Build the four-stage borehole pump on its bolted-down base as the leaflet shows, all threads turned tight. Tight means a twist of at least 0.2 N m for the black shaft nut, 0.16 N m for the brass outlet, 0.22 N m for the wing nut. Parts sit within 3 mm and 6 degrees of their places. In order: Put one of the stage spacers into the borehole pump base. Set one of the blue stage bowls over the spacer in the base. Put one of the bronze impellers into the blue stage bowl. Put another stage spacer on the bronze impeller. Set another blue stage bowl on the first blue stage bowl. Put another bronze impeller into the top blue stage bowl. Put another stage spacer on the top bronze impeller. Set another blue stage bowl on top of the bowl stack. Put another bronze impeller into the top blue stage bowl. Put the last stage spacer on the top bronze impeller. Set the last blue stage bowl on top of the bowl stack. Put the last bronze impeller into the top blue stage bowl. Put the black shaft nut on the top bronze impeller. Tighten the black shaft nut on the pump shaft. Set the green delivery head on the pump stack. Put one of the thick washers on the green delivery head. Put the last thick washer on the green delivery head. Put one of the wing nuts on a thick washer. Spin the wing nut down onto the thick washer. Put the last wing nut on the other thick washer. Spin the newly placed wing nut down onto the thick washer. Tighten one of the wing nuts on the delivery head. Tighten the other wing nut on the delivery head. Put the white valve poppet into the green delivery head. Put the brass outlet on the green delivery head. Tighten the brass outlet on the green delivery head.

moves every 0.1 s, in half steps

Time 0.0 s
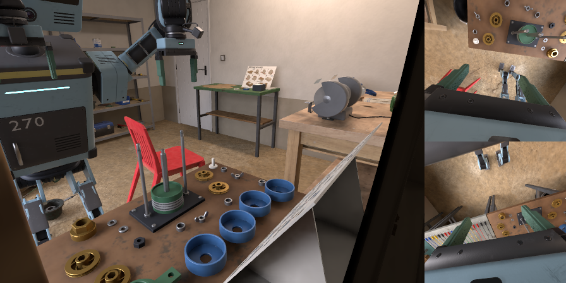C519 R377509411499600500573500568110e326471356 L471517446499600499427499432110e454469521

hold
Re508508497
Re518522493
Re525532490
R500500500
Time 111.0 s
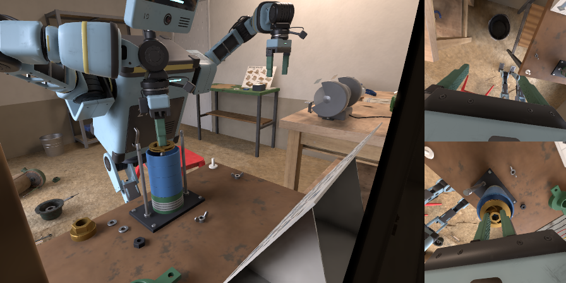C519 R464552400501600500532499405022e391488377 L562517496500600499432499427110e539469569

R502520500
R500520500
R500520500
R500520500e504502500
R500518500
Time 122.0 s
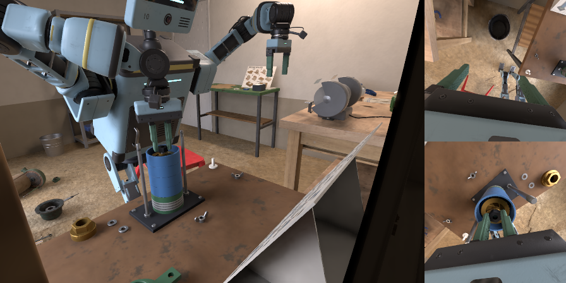C519 R464556400500600500408500461024e392479381 L562517496500600499432499427110e539469569

R500502496500622500500
R500502496502624500500e507470518
R500502496502618498500
R500502496500590500500e500496502
R500502496500560500500e495516490
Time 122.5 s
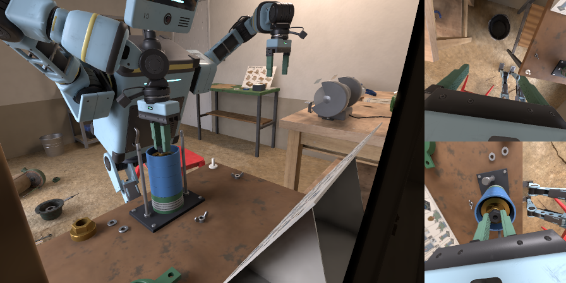C519 R464556400500600500425500567024e394473385 L562517496500600499432499427110e539469569

R500502496500530500500
R500502496500512500500
hold
hold
R500500498
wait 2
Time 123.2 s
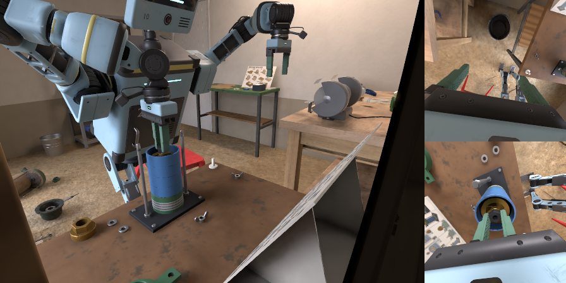C519 R464556400500600500436500576024e394474384 L562517496500600499432499427110e539469569

hold
R500500500
hold
hold
hold
R500500500500500500513
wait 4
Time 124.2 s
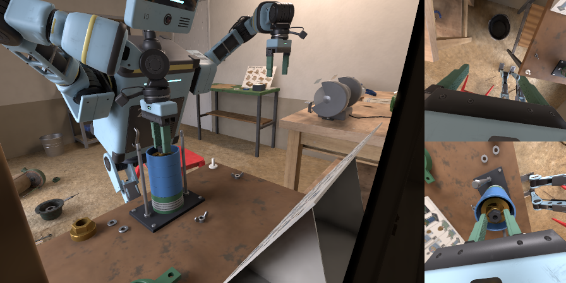C519 R464556400500600500436500576037e394474384 L562517496500600499432499427110e539469569

R500502500500468500500e495532480
R500502500500422500500e491582457
R500504498500392500500e489594455
R500502496500384500500
R500500500498384500500
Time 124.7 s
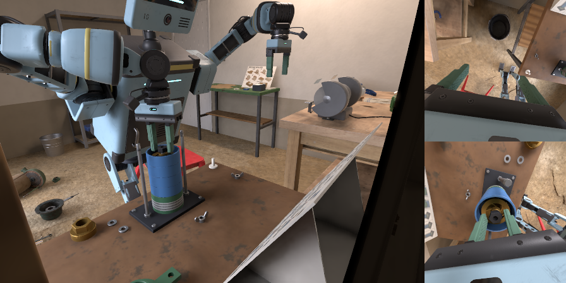C519 R464556400500600500401500517037e392489377 L562517495500600499432499427110e539469569

R498500502498384500500
R498500500498382500500
R500500498498384502500e502512496
R500502500500382502500
R500500502500382500500e498512496
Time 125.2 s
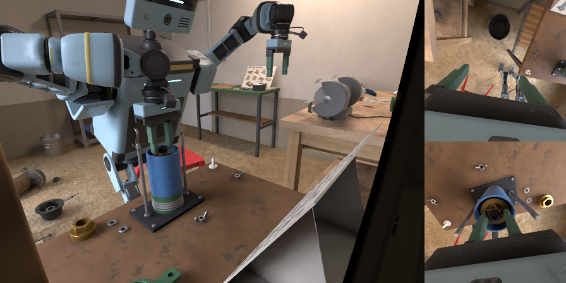C519 R463556400500600500439500420037e392494375 L562517496500600499432499427110e539469569

R500500500500384500500
R500500500498382500500e498510496
R500502500498382500500
R500500500500384500500e500510498
R500500500500384500500
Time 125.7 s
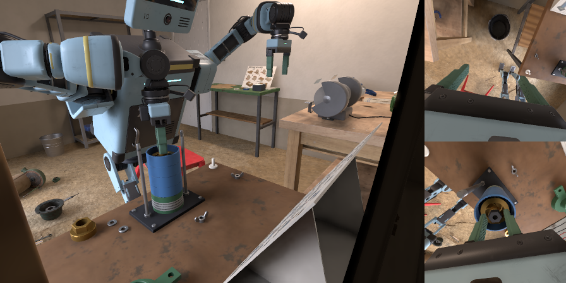C519 R463556400500600500542500409037e391497374 L562517496500600499432499427110e539469569

R502500500498382500500
R502500500498382500500e502508498
R500500500500384502500
R500500500500384502500
R500502500498382500500e500508498
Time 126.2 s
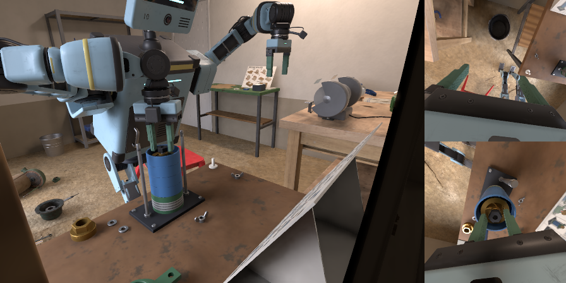C519 R464556400500600500600500496037e392501373 L562517496500600499432499427110e539469569

R500500500498384500500
R500498502500384500500
R500500502500382502500e502508498
R500500500498382500476
R500500500498412500500
